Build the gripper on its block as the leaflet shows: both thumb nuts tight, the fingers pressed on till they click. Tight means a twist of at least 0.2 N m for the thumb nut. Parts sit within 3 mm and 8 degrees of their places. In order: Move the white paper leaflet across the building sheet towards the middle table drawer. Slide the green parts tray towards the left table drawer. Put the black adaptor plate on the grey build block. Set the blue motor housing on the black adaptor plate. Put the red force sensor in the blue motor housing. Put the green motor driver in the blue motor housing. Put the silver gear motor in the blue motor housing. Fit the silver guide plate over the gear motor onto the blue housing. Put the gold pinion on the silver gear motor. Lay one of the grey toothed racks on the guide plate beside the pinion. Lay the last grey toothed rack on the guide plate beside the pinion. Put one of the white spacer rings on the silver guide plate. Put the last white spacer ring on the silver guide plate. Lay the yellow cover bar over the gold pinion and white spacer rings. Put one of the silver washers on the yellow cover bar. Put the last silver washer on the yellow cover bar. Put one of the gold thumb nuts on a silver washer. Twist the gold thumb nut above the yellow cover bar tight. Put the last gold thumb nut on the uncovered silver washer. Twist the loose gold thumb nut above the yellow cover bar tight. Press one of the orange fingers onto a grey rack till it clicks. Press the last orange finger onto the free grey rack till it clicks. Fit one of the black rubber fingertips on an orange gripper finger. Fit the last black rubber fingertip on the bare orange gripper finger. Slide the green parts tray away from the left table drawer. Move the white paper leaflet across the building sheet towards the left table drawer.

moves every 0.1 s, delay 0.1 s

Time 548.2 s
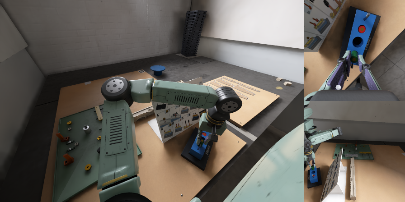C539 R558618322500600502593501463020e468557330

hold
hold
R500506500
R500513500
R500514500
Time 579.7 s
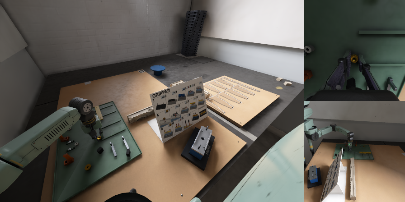C539 R418642341500600500584500554019e399581252

hold
R500490500
R502480499
R511473496500499500500
R522472492
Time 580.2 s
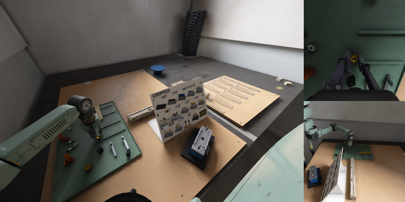C539 R419637341500600500584500554019e399579252

R535478487499497500500
R546486484499496500500
R551490484500496500500
R550491485500497499500
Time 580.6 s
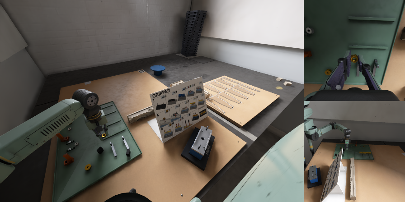C539 R434628336499600500582501557019e399573252

R551491486499497499500
R553491488499496499500
R554493489500496499500
R554493490500496499500
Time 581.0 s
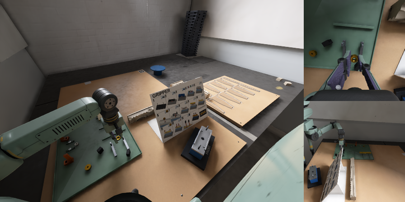C539 R456624329499600500579501562019e401568258

R555493491500496499500
R553493493500497499500
R554494494500497499500
R555495495499496499500
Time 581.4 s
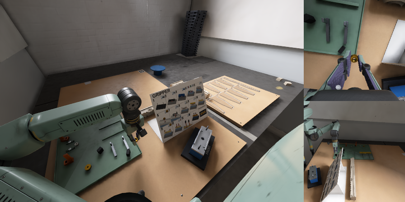C539 R480620325499600500575500566019e406561274

R555495497500496499500
R556495498500496499500e533493550
R555496499500496499500e535503551
R554497501500496499500e540501548
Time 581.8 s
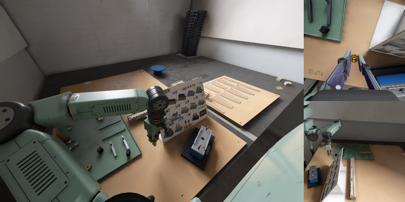C539 R504618324499600500571501570019e419554295

R555498503500497499500e544507548
R556498504500497499500e547506543
R556499504500496499500e550498535
R555498506501496499500e552493528
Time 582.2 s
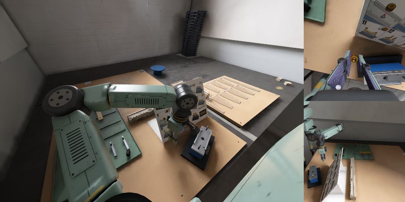C539 R528617325499600499567501574019e438556316

R554499507501496499500e551496524
R552500509501496499500e550512525
R546501509501497499500e544515520
R538502508500498499500e537507512
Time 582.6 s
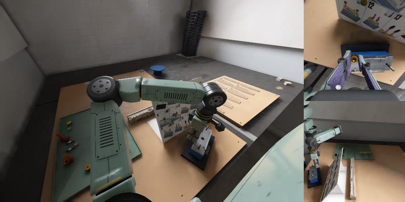C539 R552617328499600500562501578019e461556328

R525502505e524502506
R515503503501499499500
R506503502
hold
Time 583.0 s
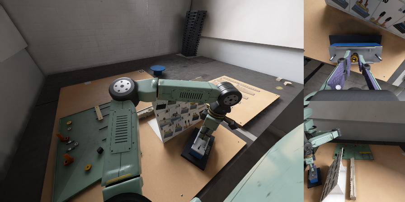C539 R564618330500600500560500580019e473558332

R500500501500500500500
hold
R500500500
hold
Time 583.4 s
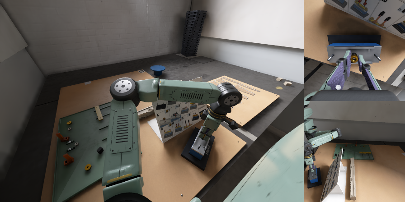C539 R564618330500600500560500580019e474558332

hold
R500503500
R500506501500500501500
R500506500
R500505500
R500505500
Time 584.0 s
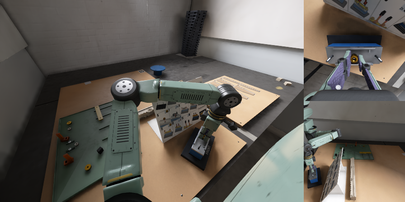C539 R564620330499600500560500580019e474559332

R500505500
R500504500
R500504500
hold
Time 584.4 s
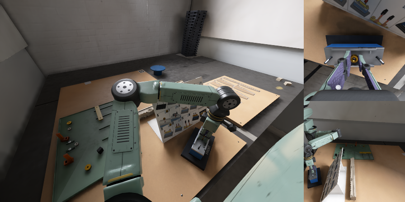C539 R564622330499600500560500580019e474560332

hold
R500500500500500500515
R500500500500500500508
hold
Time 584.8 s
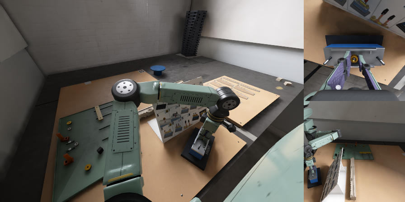C539 R564623330499600500560500580020e474560332

hold
R500499500
R500491500
R498481500500500500496
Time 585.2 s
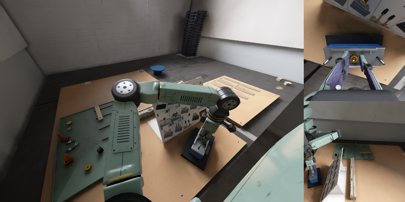C539 R564623330499600500560500580027e474560332

R488476500500501500500
R475477500500502500500
R460486500500503500500
R450496500499504500500
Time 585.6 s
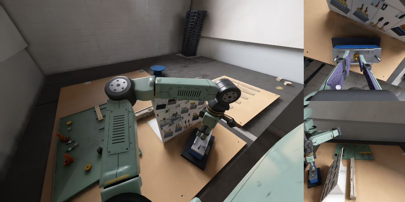C539 R559613330499600501561500579023e469556330

R446502500499504500500
R445503500500504500500
R445504500500504501500
R445505500499504501500
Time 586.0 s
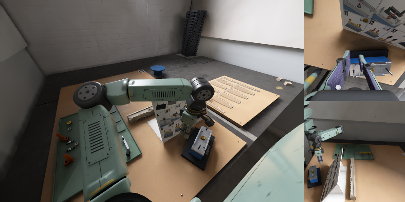C539 R536613330500600501566499575023e446559322

R445506501499504501500
R445507500499504501500
R446507500500504500500
R447507500500504500500
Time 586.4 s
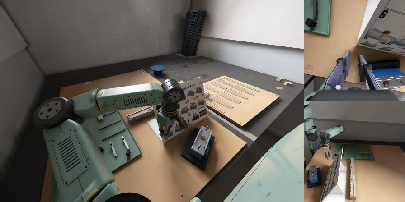C539 R512615330500600500571500571023e425565307

R447508500499504501500
R446510501499504501500e470504452
R446510501500504501500e474501450
R445510500500504501500e478509452
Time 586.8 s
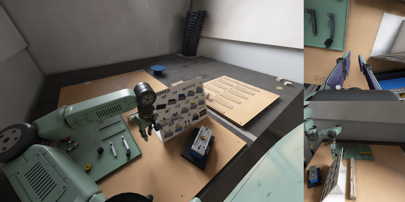C539 R488619330501600500575500566023e409571287

R448511500500504501500
R446512500500504501500
R447512500500504500500e490506458
R450512500500504500500e494495461
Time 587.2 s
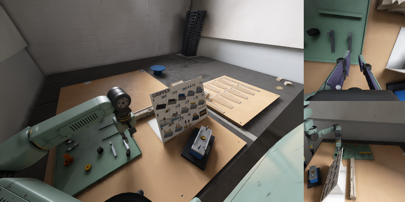C539 R464623330500600500579500561023e401577267

R454512500500504501500e496498468
R463510500500503501500
R474508501
R484506500500501501500
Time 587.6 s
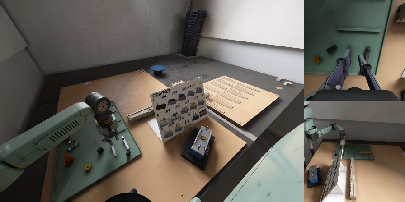C539 R445629330501600500582500557023e399577252

R493503500
hold
hold
hold
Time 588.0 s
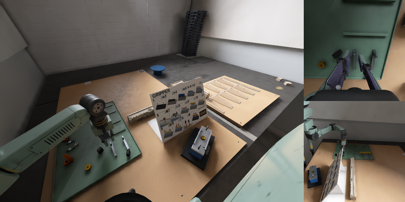C539 R440630330500600500583500556023e399579250

hold
R501508500500501500500
R501516500501502499500
R500518499
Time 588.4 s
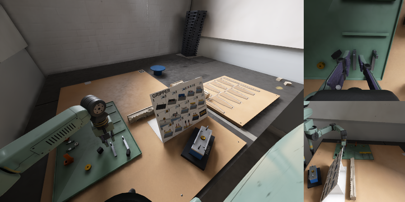C539 R440633330500600500583500555023e398579250

R500515499
R500512500
R500507500
R499503500
